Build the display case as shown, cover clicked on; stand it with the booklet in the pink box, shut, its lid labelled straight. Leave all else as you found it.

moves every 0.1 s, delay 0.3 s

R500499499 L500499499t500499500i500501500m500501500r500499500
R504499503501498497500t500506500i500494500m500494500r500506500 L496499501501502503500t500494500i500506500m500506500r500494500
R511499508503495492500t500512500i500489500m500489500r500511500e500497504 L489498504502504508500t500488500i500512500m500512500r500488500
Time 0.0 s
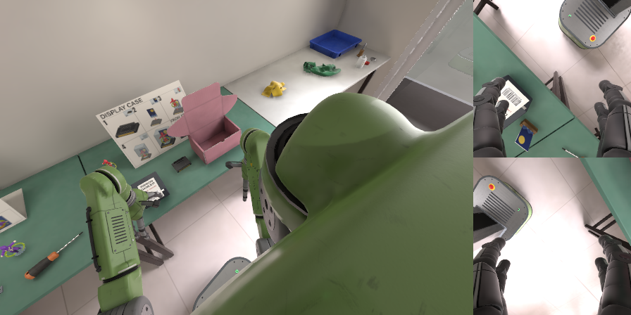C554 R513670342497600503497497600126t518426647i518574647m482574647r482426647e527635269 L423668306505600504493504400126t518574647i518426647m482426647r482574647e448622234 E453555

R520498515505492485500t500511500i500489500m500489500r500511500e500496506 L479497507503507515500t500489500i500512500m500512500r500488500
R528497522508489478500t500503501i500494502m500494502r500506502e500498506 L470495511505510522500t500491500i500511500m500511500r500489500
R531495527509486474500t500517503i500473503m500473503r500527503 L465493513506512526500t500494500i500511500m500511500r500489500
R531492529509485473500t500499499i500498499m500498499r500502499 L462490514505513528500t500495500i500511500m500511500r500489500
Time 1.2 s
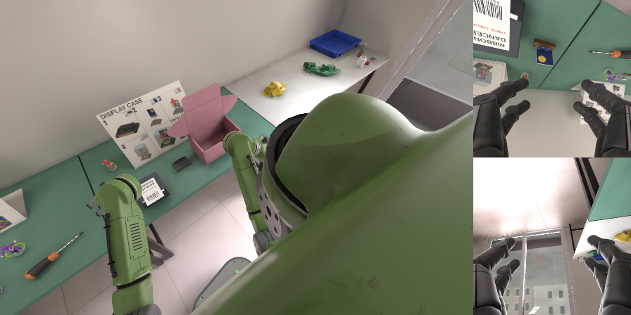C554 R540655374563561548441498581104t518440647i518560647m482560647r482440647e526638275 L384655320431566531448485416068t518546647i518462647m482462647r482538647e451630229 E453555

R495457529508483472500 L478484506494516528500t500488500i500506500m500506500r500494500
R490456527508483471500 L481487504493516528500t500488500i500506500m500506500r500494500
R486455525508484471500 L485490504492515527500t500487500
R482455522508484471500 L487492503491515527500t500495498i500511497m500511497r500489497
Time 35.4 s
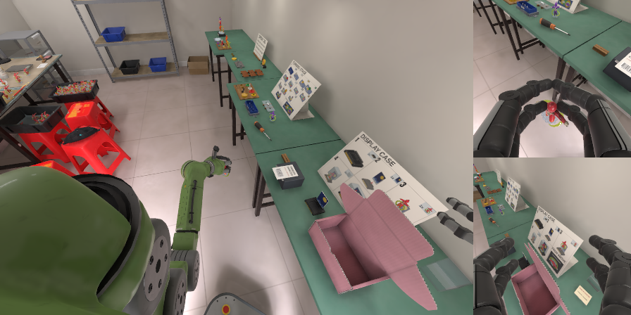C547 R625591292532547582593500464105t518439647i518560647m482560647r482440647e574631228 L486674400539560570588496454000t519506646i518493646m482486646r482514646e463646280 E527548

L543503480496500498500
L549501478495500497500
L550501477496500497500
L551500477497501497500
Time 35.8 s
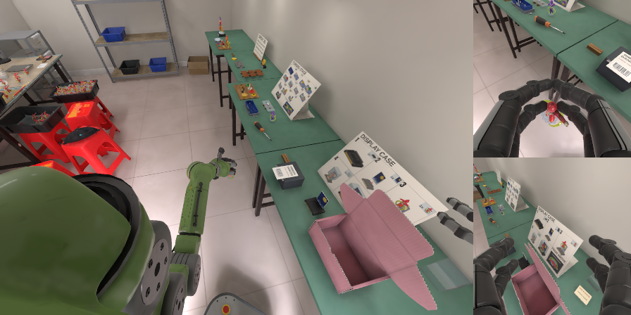C547 R625591292532547582593500464105t518439647i518560647m482560647r482440647e574631228 L497674395540562568589493454000t519506646i518493646m482486646r482514646e465646276 E527548

L551500478498502497500
L551499479498503497500
L551499479499503497500
L552499479500502497500
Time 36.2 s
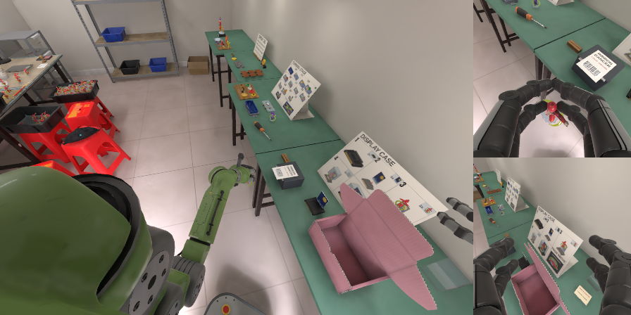C547 R625591292532547582593500464105t518439647i518560647m482560647r482440647e574631228 L519675386543564564588487454000t519506646i518493646m482486646r482514646e467646274 E527548

L552499479500502497500
L552500480500503497500
L552500481500503497500
L552502482500503497500
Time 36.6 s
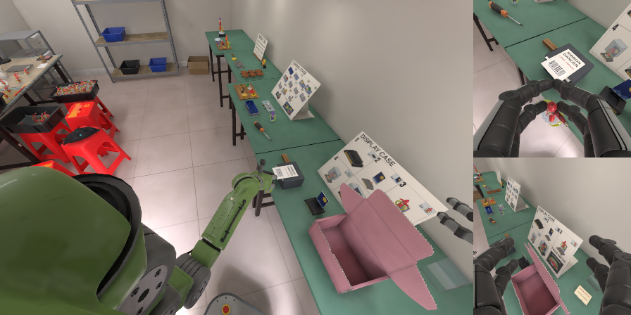C547 R625591292532547582593500464105t518439647i518560647m482560647r482440647e574631228 L542675377547563562586484452000t519506646i518493646m482486646r482514646e471645275 E527548

L552503484501503497500
L552505486501503498500
L551508489501503498500
L545512494502503498500
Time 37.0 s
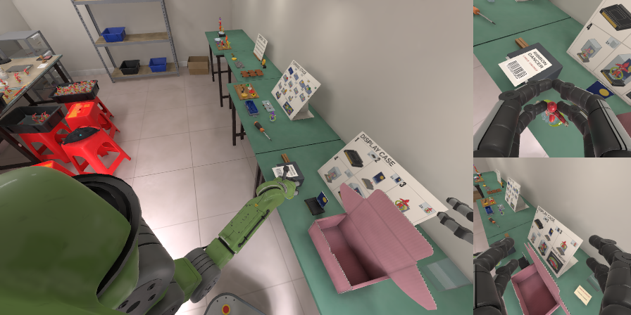C547 R625591292532547582593500464105t518439647i518560647m482560647r482440647e573631228 L568676369552560561583480448000t519506646i518493646m482486646r482514646e479644279 E527548

L535516498501502498500
L523516500
L511514502
L503508501
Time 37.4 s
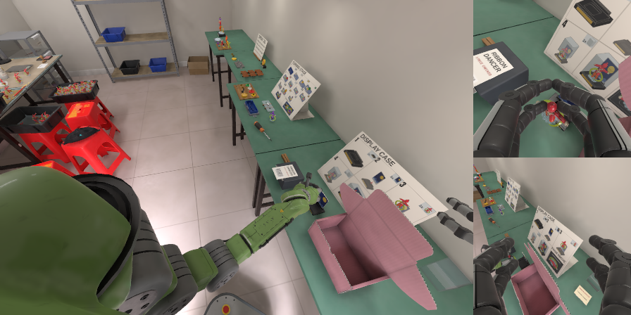C547 R625591292532547582593500464105t518439647i518560647m482560647r482440647e573631228 L587680367555558560581480445000t519506646i518493646m482486646r482514646e491640285 E527548

hold
hold
hold
hold
